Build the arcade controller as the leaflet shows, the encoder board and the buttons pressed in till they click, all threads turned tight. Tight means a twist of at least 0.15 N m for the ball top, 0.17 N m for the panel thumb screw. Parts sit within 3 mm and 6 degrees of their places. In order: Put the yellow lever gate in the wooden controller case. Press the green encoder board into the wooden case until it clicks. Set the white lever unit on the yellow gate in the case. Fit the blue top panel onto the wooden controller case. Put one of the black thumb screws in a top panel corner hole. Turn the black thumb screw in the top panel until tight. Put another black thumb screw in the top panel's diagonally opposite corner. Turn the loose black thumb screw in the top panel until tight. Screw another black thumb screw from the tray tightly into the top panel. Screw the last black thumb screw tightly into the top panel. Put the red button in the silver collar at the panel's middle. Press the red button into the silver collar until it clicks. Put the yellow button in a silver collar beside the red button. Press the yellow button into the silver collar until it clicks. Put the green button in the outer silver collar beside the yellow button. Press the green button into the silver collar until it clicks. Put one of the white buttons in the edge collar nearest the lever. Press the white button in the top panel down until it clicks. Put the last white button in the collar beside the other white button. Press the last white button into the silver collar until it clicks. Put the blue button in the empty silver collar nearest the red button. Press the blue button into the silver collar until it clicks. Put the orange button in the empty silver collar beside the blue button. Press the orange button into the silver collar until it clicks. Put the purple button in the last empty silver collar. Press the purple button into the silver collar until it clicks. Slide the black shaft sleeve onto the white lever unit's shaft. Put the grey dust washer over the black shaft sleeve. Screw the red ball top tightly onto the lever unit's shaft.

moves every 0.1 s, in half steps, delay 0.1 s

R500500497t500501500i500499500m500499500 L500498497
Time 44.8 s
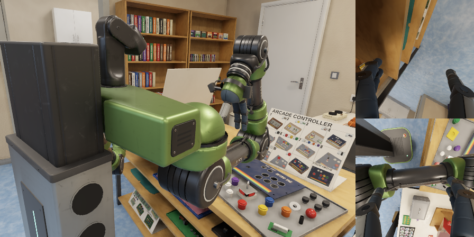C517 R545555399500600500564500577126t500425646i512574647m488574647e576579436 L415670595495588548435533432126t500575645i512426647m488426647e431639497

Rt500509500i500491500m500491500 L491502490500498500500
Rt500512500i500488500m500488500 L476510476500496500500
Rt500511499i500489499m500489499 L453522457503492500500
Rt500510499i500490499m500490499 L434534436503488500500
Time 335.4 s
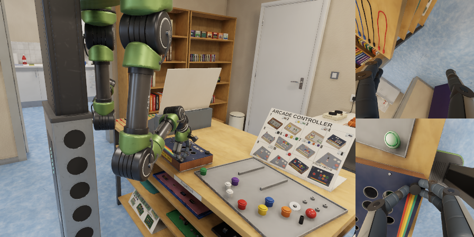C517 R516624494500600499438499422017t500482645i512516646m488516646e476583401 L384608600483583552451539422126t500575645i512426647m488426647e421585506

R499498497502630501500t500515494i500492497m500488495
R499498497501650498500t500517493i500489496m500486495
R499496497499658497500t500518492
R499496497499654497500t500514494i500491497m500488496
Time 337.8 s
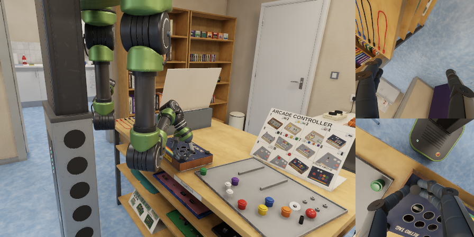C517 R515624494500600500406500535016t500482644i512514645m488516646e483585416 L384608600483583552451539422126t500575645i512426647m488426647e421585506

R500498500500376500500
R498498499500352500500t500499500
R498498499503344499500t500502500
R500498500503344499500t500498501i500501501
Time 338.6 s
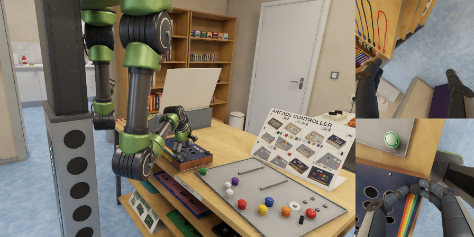C517 R516624494500600499438499421017t500481644i512516646m488516646e477583401 L384608600483583552451539422126t500575645i512426647m488426647e421585506

R499500497502616501500i500485494
R499498497500644500500i500486494m500484494
R499498497501656498500t500518492m500485494
R499498497499660497500t500517493i500487495
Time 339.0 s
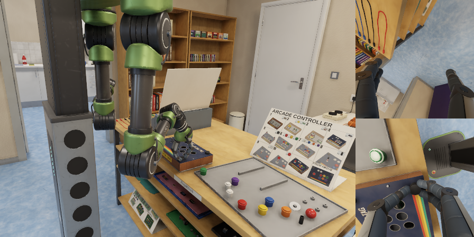C517 R516624494499600499405498469013t500483643i512513645m488514645e479584405 L384608600483583552451539422126t500575645i512426647m488426647e421585506

R499498497499634497500t500509497i500493498m500493498
R501496498499584497500t500499500i500499500m500499500
R501498498498512499500t500499500i500501500m500501500
R501498498498438499500t500498500i500502500m500502500
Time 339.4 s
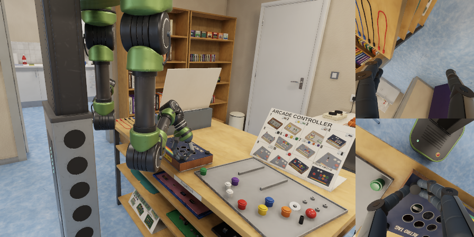C517 R515624494500600501406500534015t500482644i512514646m488515646e483585416 L384608600483583552451539422126t500575645i512426647m488426647e421585506

R501500498500384500500m500501499
R501500498500356500500i500500499
R498498499501346498500
R498498499503346499500
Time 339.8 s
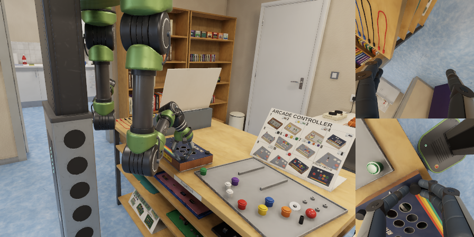C517 R516624494499600499403498476018t500481644i512516645m488516645e481585409 L384608600483583552451539422126t500575645i512426647m488426647e421585506

R500498500504368498500t500497501i500503501m500503501
Rt500506499i500497500m500497500
R502498501504482498500t500515495i500489497m500489497
R500498500503554499500t500523490i500482493m500483493
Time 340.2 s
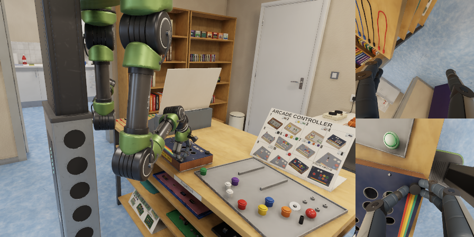C517 R516624494500600499438499421017t500482644i512515645m488516645e477583401 L384608600483583552451539422126t500575645i512426647m488426647e421585506

R499498497502608501500
R499498497502640501500i500485494m500484494
R499498497501656498500
R499498497499660497500t500519492i500486495
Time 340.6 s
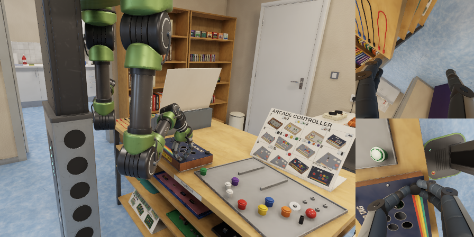C517 R516624494499600500406499465013t500484643i512512645m488514645e479584404 L384608600483583552451539422126t500575645i512426647m488426647e421585506

R499496497499642497500t500512496i500492497m500491497
R499496497499594497500t500502499i500498499m500498499
R501498498498528499500t500499500i500501500m500501500
R500498500498452499500t500498500i500502500m500502500
